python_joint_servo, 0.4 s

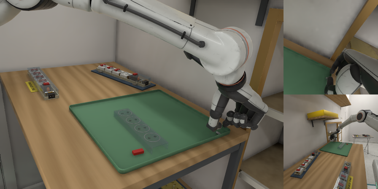R joints 39 53 56 22 60 -69, 742 -388 26, 1 18 -98, 100 -3 0, 2, tips 24 50 154, 26 84 157, 9 62 105, -14 57 94, -30 56 85. Torso joints 404. Camera 207 -762 365, 51 77 -38, 85 -53 8
arm.servo_j([0.689, 0.924, 0.977, 0.379, 1.046, -1.209])
arm.gripper.move(0.002)
arm.move_thumb(0.024, 0.050, 0.154)
arm.move_index(0.026, 0.084, 0.157)
arm.move_middle(0.009, 0.062, 0.105)
arm.move_ring(-0.014, 0.057, 0.094)
arm.move_little(-0.030, 0.056, 0.085)
torso.move(0.404)

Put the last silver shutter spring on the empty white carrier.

arm.servo_j([0.686, 0.949, 0.980, 0.402, 1.034, -1.243])
arm.move_thumb(0.025, 0.050, 0.154)
arm.move_index(0.025, 0.084, 0.157)
arm.move_middle(0.009, 0.062, 0.106)
arm.move_ring(-0.014, 0.058, 0.094)
arm.move_little(-0.030, 0.055, 0.085)
